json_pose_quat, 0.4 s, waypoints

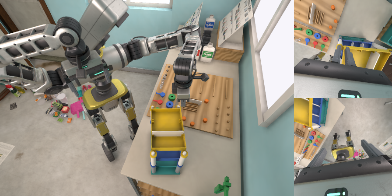R 281 -74 499, 0 0 -100, 0 -100 0, 110. L 434 249 333, 8 10 -99, 78 -62 0, 14. Base. Camera 737 -102 929, -54 30 -78, 52 85 -4
{"right": {"position": [0.281, -0.074, 0.499], "rotation": [0.001, -1.000, 0.000, 0.000], "gripper": 0.110}, "left": {"position": [0.434, 0.249, 0.333], "rotation": [0.027, -0.899, -0.433, -0.057], "gripper": 0.014}, "base": [0.000, 0.000, 0.000]}

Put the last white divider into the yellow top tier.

{"right": {"rotation": [0.000, -1.000, 0.000, 0.000]}, "left": {"position": [0.372, 0.360, 0.235], "rotation": [0.013, -0.920, -0.391, -0.028]}}
